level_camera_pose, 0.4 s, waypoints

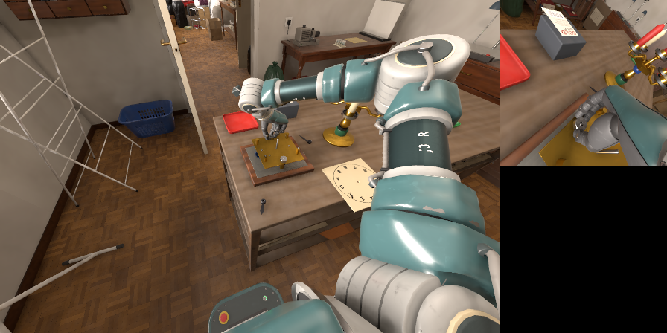R 79 423 511, 0 100 -1, 78 1 63, 17, tips 14 30 124, 24 61 126, 6 64 126, -10 43 56, -22 41 51. Base. Head -20 50. Camera 1353, 0 77 64, 100 0 0
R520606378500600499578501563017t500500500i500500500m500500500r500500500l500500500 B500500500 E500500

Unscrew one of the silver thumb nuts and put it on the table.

R520605378500600499508501600002t500513496i498492498m500493497l501499501
